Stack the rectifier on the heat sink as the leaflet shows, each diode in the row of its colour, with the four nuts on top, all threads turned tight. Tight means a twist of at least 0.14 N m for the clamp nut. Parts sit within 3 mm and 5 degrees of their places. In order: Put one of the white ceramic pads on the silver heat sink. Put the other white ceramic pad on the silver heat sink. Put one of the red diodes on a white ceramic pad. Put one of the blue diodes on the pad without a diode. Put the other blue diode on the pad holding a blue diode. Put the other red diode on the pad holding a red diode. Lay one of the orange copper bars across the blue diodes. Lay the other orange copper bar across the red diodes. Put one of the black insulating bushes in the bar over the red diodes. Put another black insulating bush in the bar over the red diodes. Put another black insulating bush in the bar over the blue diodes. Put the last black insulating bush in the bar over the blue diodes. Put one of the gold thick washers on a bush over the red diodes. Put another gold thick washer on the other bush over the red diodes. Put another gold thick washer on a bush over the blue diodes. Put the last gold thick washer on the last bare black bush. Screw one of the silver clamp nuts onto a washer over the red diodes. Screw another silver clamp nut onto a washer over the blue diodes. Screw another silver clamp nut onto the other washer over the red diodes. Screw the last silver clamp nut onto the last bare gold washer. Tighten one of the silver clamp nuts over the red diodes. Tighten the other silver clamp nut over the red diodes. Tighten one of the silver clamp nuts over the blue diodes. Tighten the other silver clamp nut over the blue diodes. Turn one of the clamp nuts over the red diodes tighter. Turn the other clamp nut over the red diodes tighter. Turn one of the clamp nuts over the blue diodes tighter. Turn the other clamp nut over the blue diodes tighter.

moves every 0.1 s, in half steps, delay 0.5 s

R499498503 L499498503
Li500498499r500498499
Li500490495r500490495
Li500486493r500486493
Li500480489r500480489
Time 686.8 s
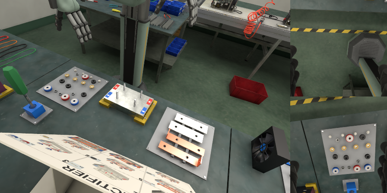C546 R435574401500600500588500453126t500425645i523574647m500574647r477574647e403485468 L538546404500600501412499547126t500576645i523426647m500426647r477426647e581461466

Li500485491r500485491
Li500487491r500487491
Li500491493r500491493
hold
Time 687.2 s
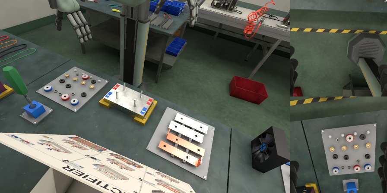C546 R435574401500600500588500453126t500425645i523574647m500574647r477574647e404486468 L538546404500600501412499547126t500576645i523421644m500426647r477421644e581461466

hold
Ri500503499r500503499
Ri500511495r500511495
Ri500517491r500517491
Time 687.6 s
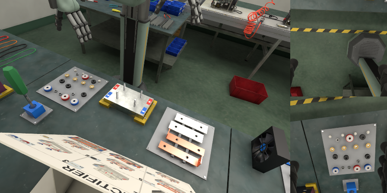C546 R435574401500600500588500453126t500425645i523574647m500574647r477574647e404485468 L538546404500600501412499547126t500576645i523403634m500426647r477403634e581461466

Ri500521487r500521487
Ri500516489r500516489
Ri500511492r500511492
Ri500507495r500507495
hold
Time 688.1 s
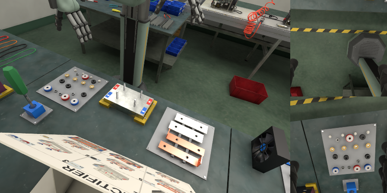C546 R435574401500600500588500453126t500425645i523575646m500574647r477575646e404486468 L538546404500600501412499547126t500576645i523398630m500426647r477398630e581461466

Ri500502498r500502498
Rt500504500i500501499m500496500r500501499 Lt500496500m500504500
R500496504t500507500m500493500 L500496504t500493500m500507500
Rt500510500m500490500 Lt500490500m500510500
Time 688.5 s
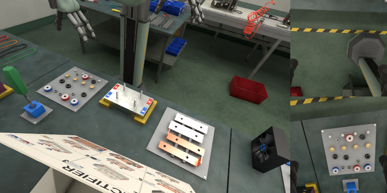C546 R435574401500600500588500453126t500424645i523596634m500574647r477596634e404486468 L538546404500600501412499547126t500576645i523398630m500426647r477398630e581461466

Rt500511500m500490500 Lt500490500m500510500
Rt500509500m500490500 L499496503t500491500m500510500
Rt500508499m500490499 Lt500492500m500511500
Rt500506499m500489499 Lt500494500m500511500
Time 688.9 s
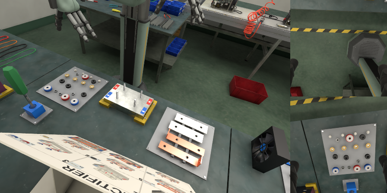C546 R435574401500600500588500453126t500425645i523601631m500574647r477601631e404486468 L538546404500600501412499547126t500575645i523398630m500426647r477398630e581461466

Rt500506500m500489500 Lt500494499m500511499
Rt500507500m500489500 L498498505t500494499m500511498
R499496507t500508500m500489500 L499496507t500493499m500511493
Rt500509500m500489500 Lt500492499m500511489
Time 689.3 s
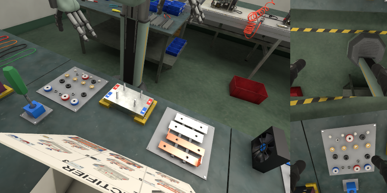C546 R436574401500600500588500453105t500437646i523601631m500560647r477601631e404485468 L538546404500600501412499547106t500563646i523398630m500440647r477398630e581461466

Rt500509500m500489500 Lt500491499m500511486
Rt500509500m500488500 Lt500491496m500509490
Rt500509500m500494500 Lt500490493m500504495
Rt500509500m500495500 Lt500491490m500503499
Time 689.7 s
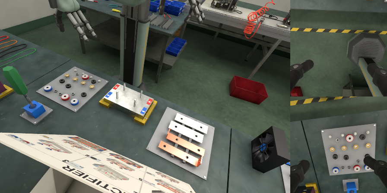C546 R435574401500600500588500453085t500444645i523601631m500547647r477601631e404485468 L538546404500600501412499547085t500556645i523398630m500453646r477398630e581461466

Rt500509500m500496500 Lt500490488 B500502500
Rt500510500 Lt500491490 B502508500
Rt500507500m500499500 Lt500493499i500501501m500508497r500501501 B504517501
Rt500507498i500500499m500488497r500500499 Lt500504503i500500499m500500499r500500499 B505525502
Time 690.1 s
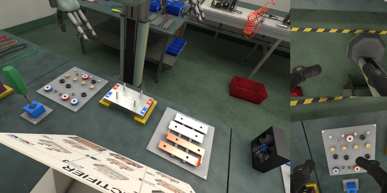C546 R435574401500600500588500453063t500453645i523601631m500534647r477601631e403485468 L538545405500600501412499547061t500547644i523398630m500468632r477398630e581461466

Rt500502499i500502498m500499500r500502498 Lt500502499m500498500 B507532502
Rt500504500i500502498m500502501r500502498 Lt500499497 B508539502
Ri500504496r500504496 Lt500496498i500499499m500507498r500499499 B510546502
R499498503 Lt500491498i500501500m500515494r500501500 B511551502
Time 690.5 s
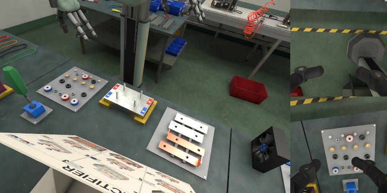C546 R436573401500600500588500453047t500463645i523601631m500528647r477601631e404485468 L538545404500600501412500547045t500534631i523398630m500471631r477398630e582461465

Ri500503498m500501500r500503498 Lt500499500i500496496m500498501r500496496 B511554503
Li500493494m500493503r500493494 B512557503
Ri500503497r500503497 Lt500502500 B512559503
Li500496496r500496496 B513560503
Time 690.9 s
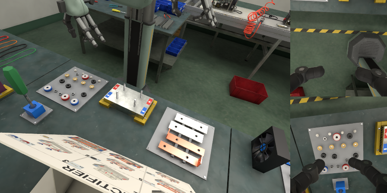C546 R446574393500600500589500454037t500468644i523599632m500523646r477599632e416485458 L548545397500600501411499547044t500534631i523401632m500472630r477401632e593461457

Li500499499r500499499 B513560503
B512558503
B511554503
B511551503
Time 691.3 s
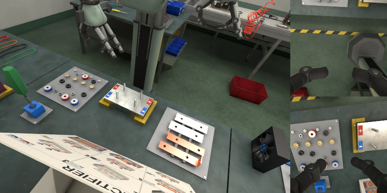C546 R468574376500600500589500455039t500471645i523601631m500527647r477601631e435485442 L570546380500600501411499546037t500529629i523402633m500475630r477402633e613461443

B510547503
B508541502
B507534501
B506527501
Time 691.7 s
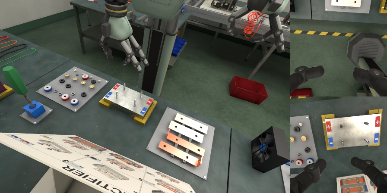C546 R487574360500600500589500455039t500471645i523602629m500528647r477602629e456485425 L590546366500600501411499545041t500530629i523398630m500472631r477398630e634461427

B504519501
B502511501
hold
hold
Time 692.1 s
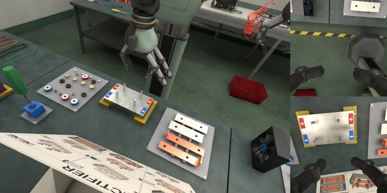C546 R506574346500600500590500456039t500471645i523603629m500528647r477603629e473485411 L608546353500600501410499544041t500530629i523398629m500471631r477398629e651461414

hold
hold
hold
hold
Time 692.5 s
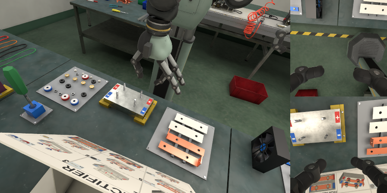C546 R516574339500600500590500456039t500471645i523603629m500528647r477603629e480485405 L618546346499600501410499544041t500530629i523398629m500471631r477398629e659461409

hold
hold
hold
L499498503
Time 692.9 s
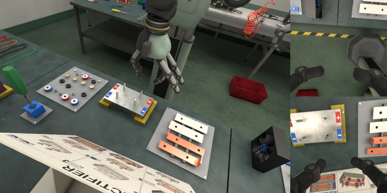C546 R515573340500600500590500456039t500471645i523603629m500528647r477603629e481485405 L617545346500600501410500544041t500530629i523398629m500471631r477398629e659461409

L503500501501496502500
L507504501500492504500
L512506502498488505500
L515508500499482507500
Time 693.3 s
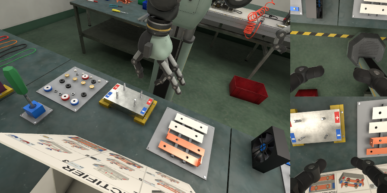C546 R516574339500600500590500456039t500471645i523603629m500528647r477603629e481485405 L618546346500600501410499544041t500530629i523398629m500471631r477398629e659461409

L517512499500478511500
L519516498501476513500
L519522498502472514500
L519528498503468516500
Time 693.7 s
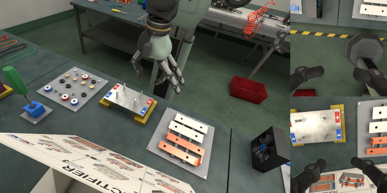C546 R515574339500600500590500456039t500471645i523603629m500528647r477603629e481485405 L618546346498600501409498541041t500530629i523398629m500471631r477398629e660462409

L516534497503464518500
L510540498505464517500e538560497
L504546498510464518500e537568489
L496552495513464520500e534574483
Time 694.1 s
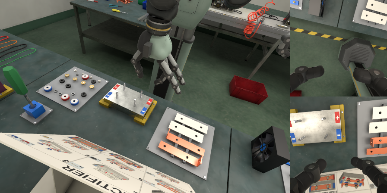C546 R515574339500600500590500456039t500471645i523603629m500528647r477603629e481485405 L622549345490600500404491526041t500530629i523398629m500471631r477398629e667468411

L485558496515464520500e530578478
L474560496517466519500e525584472
L463562496519466518500e518588466
L450562495522470515500e510582457
